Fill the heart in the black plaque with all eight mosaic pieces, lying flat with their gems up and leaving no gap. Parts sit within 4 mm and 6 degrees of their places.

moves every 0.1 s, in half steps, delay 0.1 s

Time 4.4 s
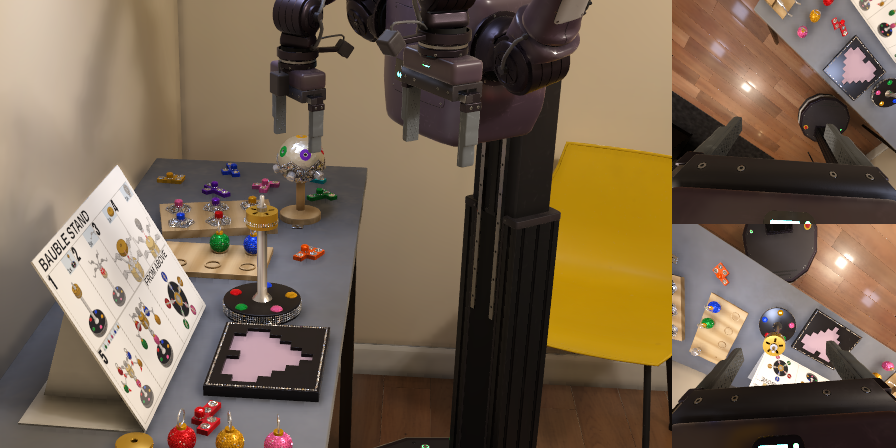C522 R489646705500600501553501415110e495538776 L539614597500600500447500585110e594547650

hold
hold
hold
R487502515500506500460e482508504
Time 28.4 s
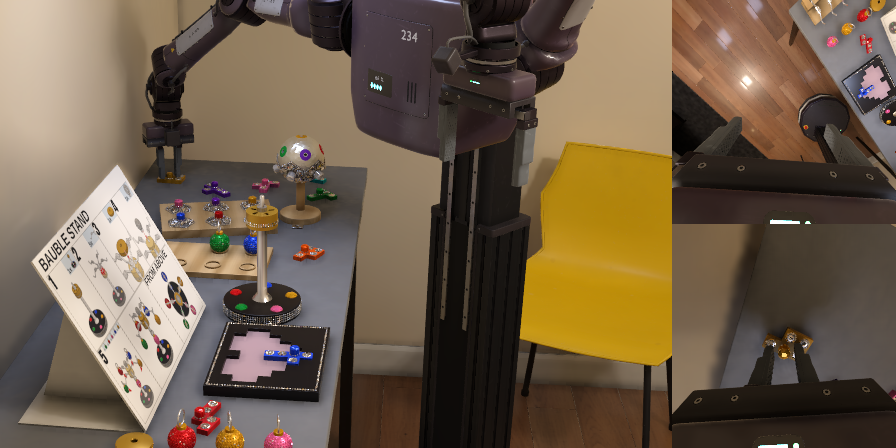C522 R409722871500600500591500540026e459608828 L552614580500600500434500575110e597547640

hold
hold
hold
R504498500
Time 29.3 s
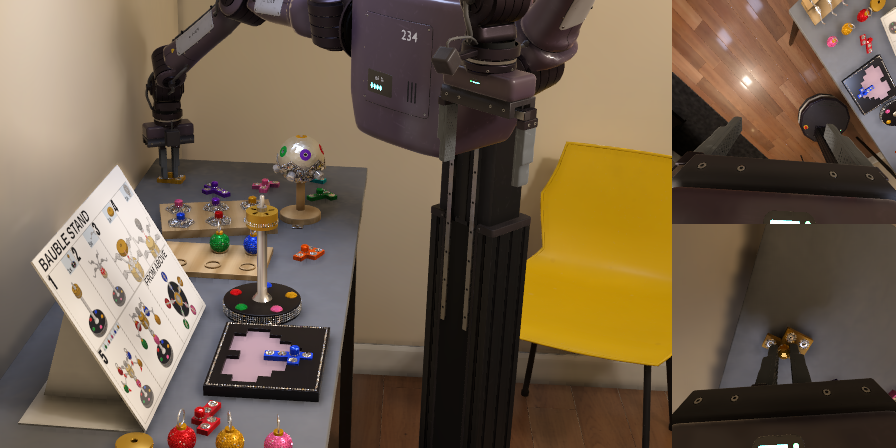C522 R409720871500600500591500540015e460608828 L551614580500600500434500575110e597547640

R507436482e535470526
R510428463
R513428446
R516440417
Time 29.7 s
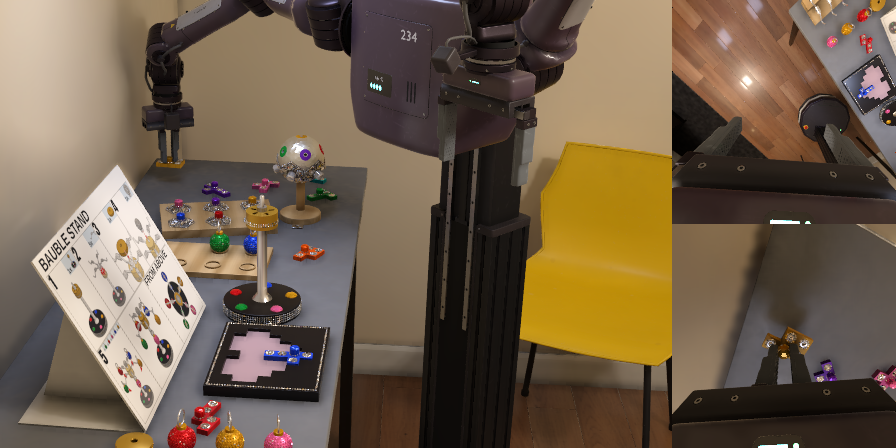C522 R410707866500600500591500540015e471600835 L552614580500600500434500575110e597547640

R517452394
R519462384
R521472384e534500513
R519482391
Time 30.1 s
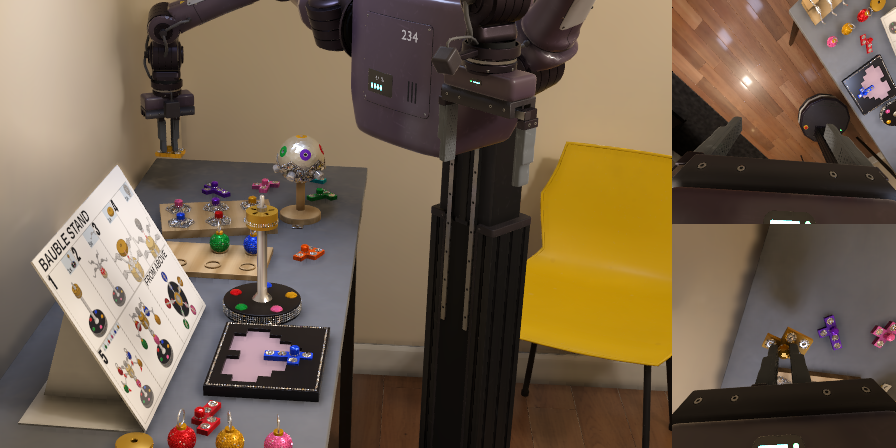C522 R414697843500600501591500541015e482597839 L552614580500600500434500575110e597547639

R516488408
R514492437
R508494464
R504498485
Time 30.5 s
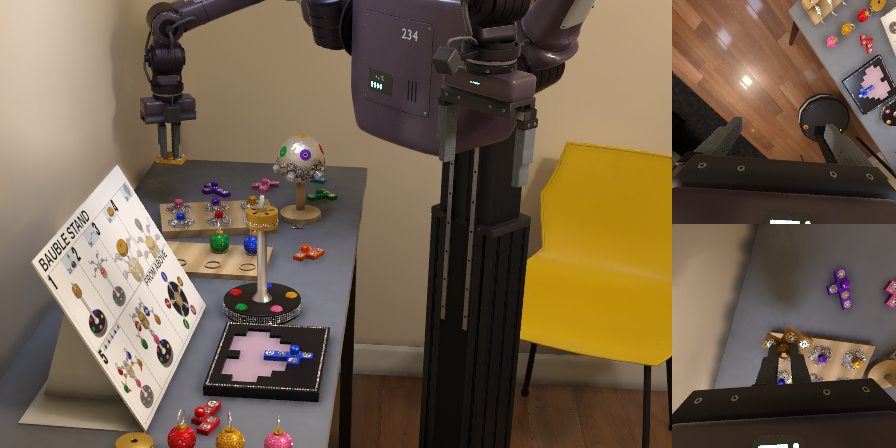C522 R416694825500600500591500541015e483597840 L552614580500600500434500575110e597546639

hold
hold
hold
R502498499 B501502498
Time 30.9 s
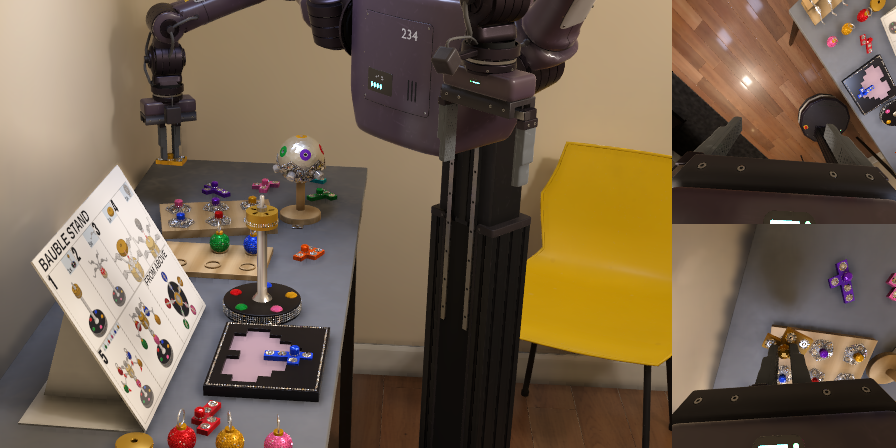C522 R417694824500600500591500540015e483597840 L552614580500600500434500575110e598546639

B506512489
B514526476
B520537465
B524543460
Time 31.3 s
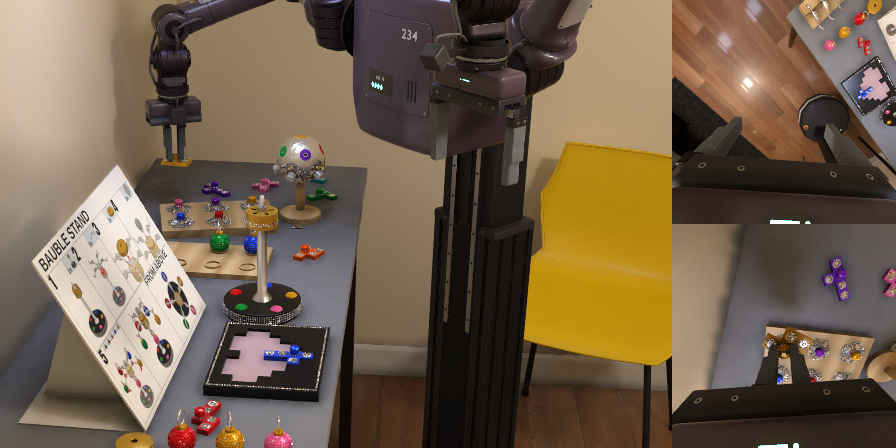C522 R425695823500600499594500534015e493597834 L543613571500600499439501579110e593547626

B524544460
B520537466
B513525476
B506511489
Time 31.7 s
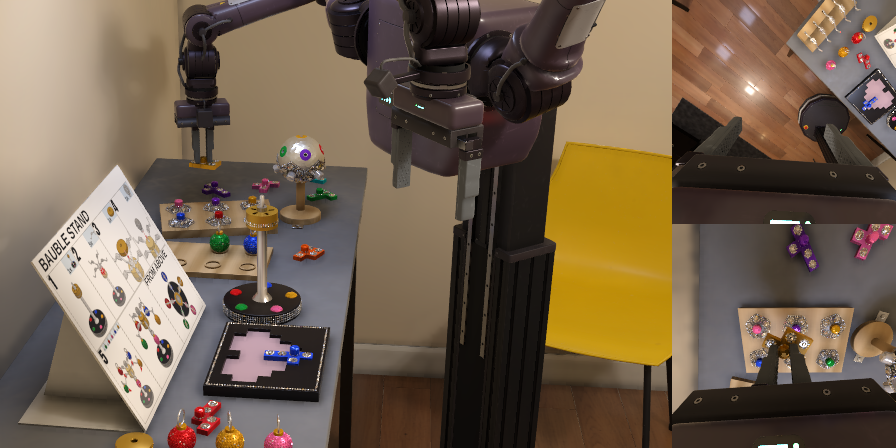C522 R439693815500600501597500525015e506597821 L530615551500600501447499585110e585546604

hold
hold
hold
hold
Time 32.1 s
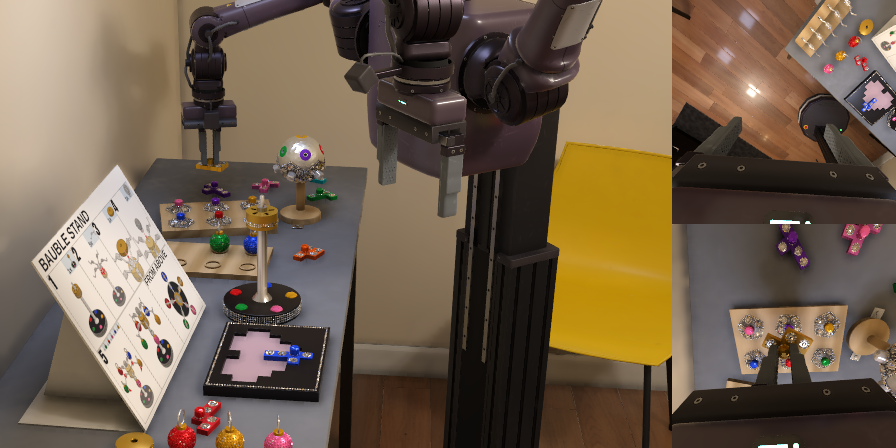C522 R439695818500600499597500524015e507597821 L529613554500600499448501585110e585546604

hold
hold
hold
hold
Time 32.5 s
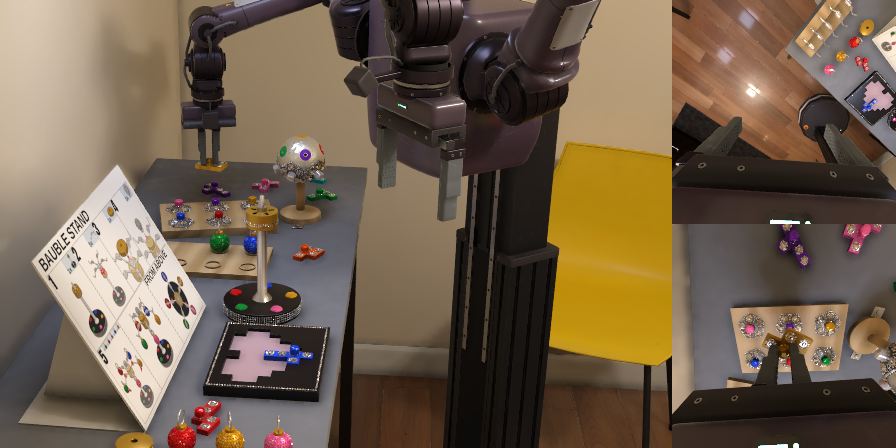C522 R439694817500600500597500524015e507597821 L529614552500600500448500585110e585546604

hold
R502488479e497490499
R504478450500496500500e497482497
R506484414500478500500
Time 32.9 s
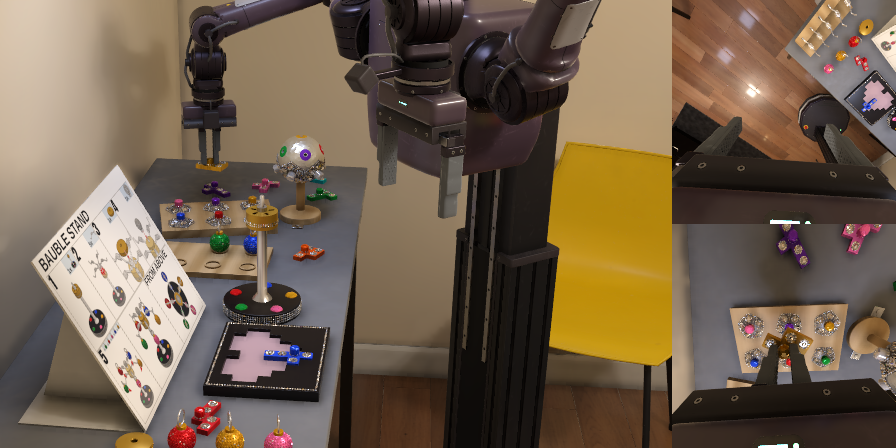C522 R439692812500600500597500525015e507595821 L529614553500600500448500585110e585547604

R507492388500458500500
R506500381500444500500
R507506383500438500500
R507508383500436500500
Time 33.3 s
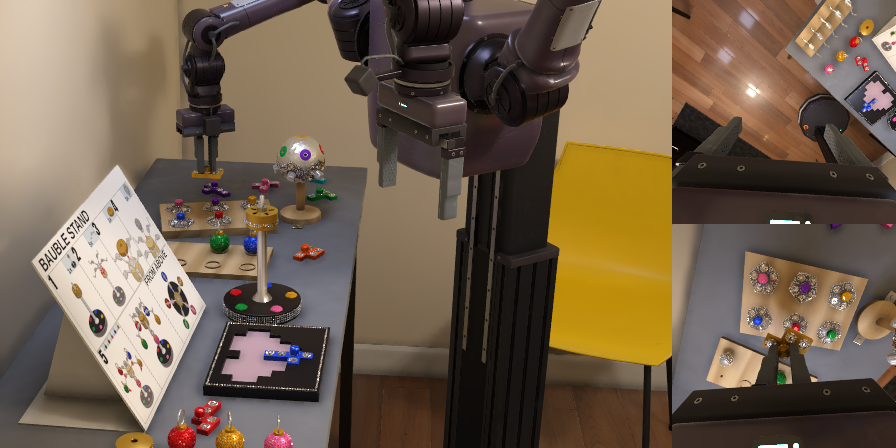C522 R440692790500600500583500556015e500595819 L529614553500600500448500585110e585547604

R507508383500436500500
R507510383500436500500
R508510380497436499500
R513506381497436499500
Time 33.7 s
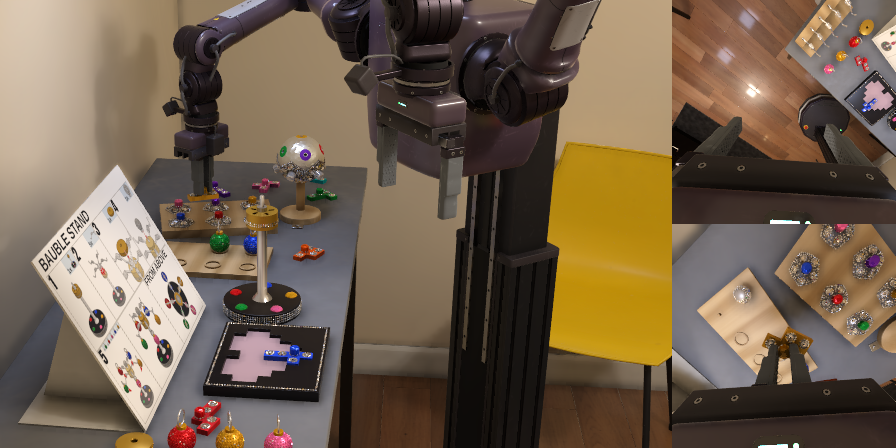C522 R441694763500600501546499589015e484601814 L529614553500600500448500585110e585547604

R516504383500436500500
R518504383500436500500e410540439
R520502382498438501500e413532427
R523498383498436501500e417526416
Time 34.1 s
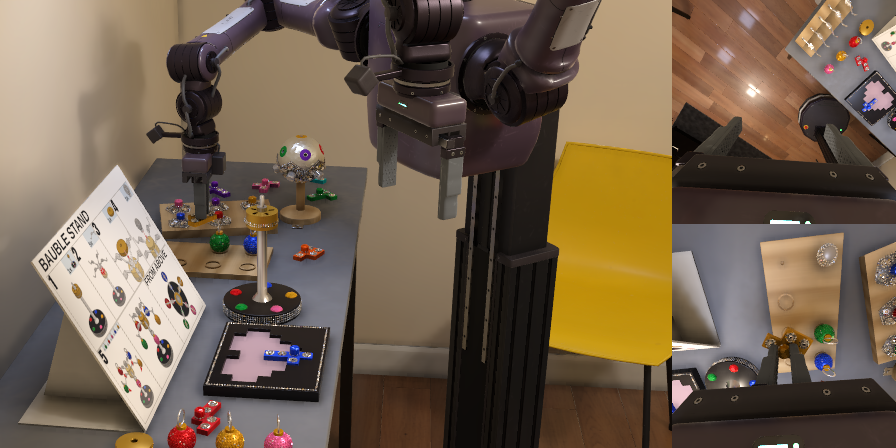C522 R445695733500600500491500600015e465609801 L529614553500600500448500585110e585546604

R526498386498436501500e422514408
R530496384498436501500e424492393
R532492385500436500500e430474380
R535490386500436500500e441454371 Le495500498
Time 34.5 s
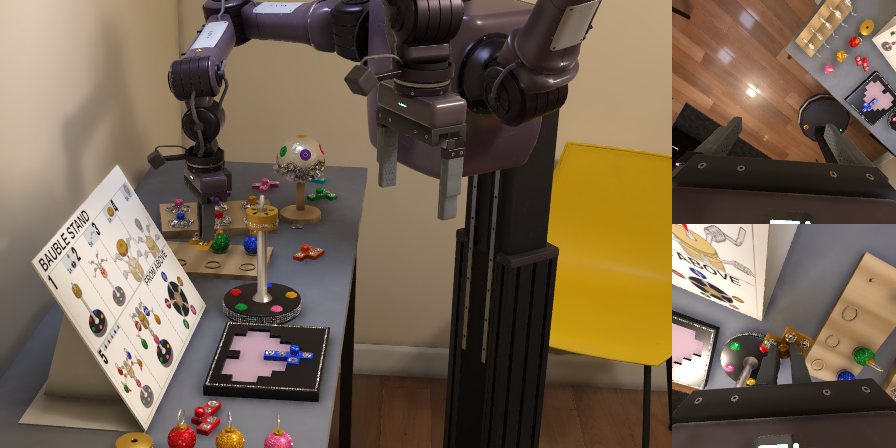C522 R450695711500600500449500586015e449608778 L529614553500600500448500585110e585546604

R536488388498436501500e458438366
R537486392498438501500e475446369
R541486390500436500500e488458365
R543488389499436498500e503464368
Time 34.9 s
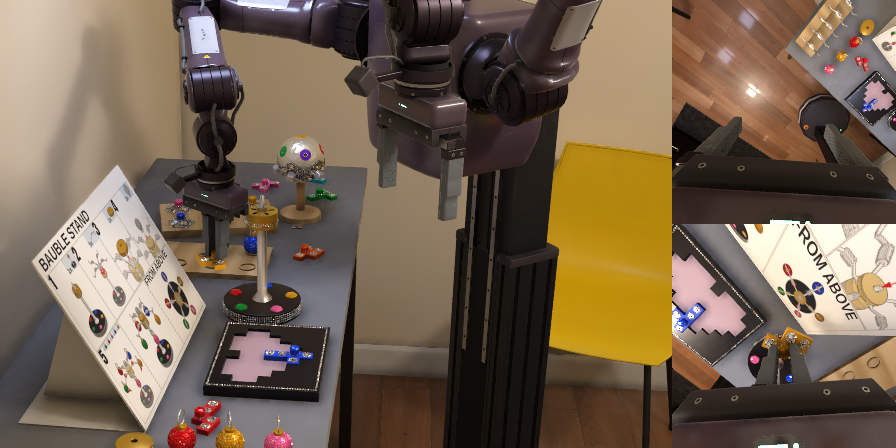C522 R459692682500600501411499546015e442596748 L530614553500600500448500585110e586546604

R542492392497436499500e514478378
R543498394498436501500e521492386
R543508394498436501500e533500382
R542526396498436501500
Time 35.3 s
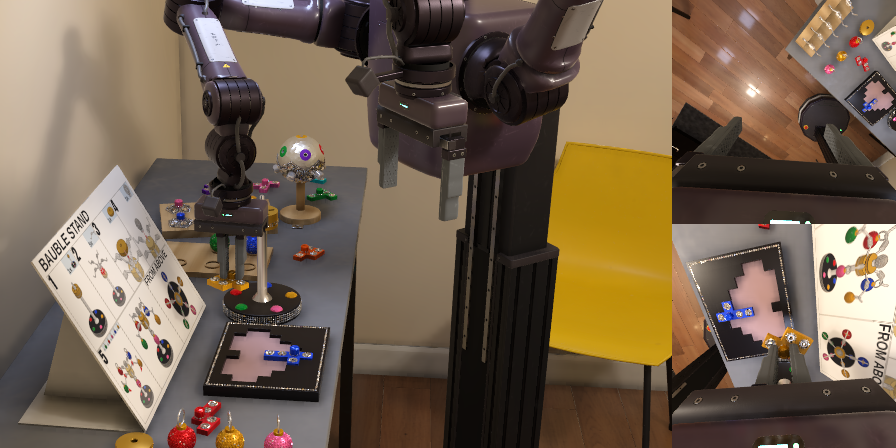C522 R468693657500600500400500497015e447593721 L530614552500600500448500585110e586546604

R539544404497438499500
R528564431498444501500
R518574457498454501500e535550441
R507562482498474501500e519544468
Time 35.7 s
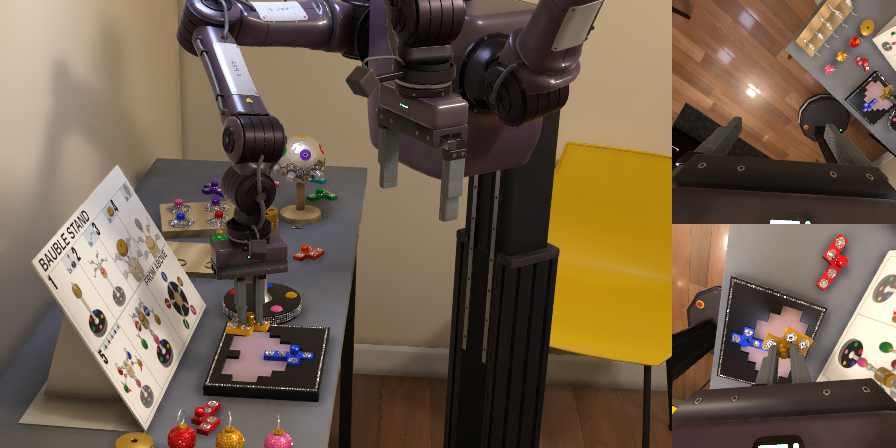C522 R475704641500600500409500459015e456600703 L530614552500600500448500585110e586546604

R501542497e509530485 Le490502498
R499520503
R500504504
hold
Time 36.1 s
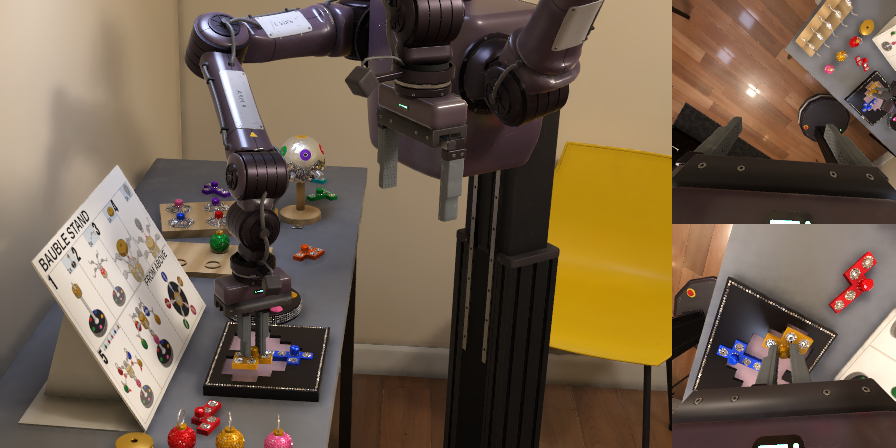C522 R475712639500600500412499453015e457604701 L529614553500600500448500585110e586546604

hold
hold
hold
R501500506
